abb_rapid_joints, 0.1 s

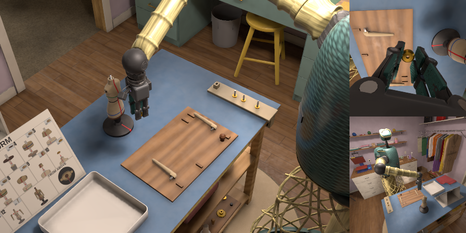R joints 107 41 53 106 97 62 23, 700 -193 238, 1 1 -100, 59 -81 0, 23. Torso joints 827. Base. Camera 445 940 1400, 8 -69 -72, -100 -9 -2
MoveAbsJ [107.4,41.2,52.8,106.3,96.7,61.8,22.8], vmax, fine, tool0;
g_MoveTo 23.2;
Set_torso [826.6];
Set_base [0.0,0.0,0.0];

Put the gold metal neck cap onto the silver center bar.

MoveAbsJ [109.2,43.8,53.1,103.2,99.3,64.7,20.1], vmax, fine, tool0;
g_MoveTo 0.2;
Set_torso [824.3];
